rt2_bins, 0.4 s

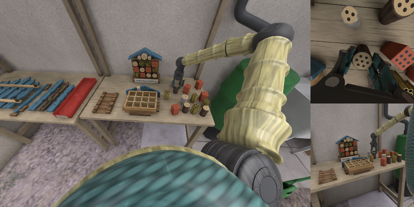R 725 -559 94, 0 0 -100, -67 -74 0, 50. Head -26 49. Camera 121 -36 736, 58 -28 -76, -44 -90 0

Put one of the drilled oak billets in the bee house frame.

0 130 158 184 129 128 132 163 128 128
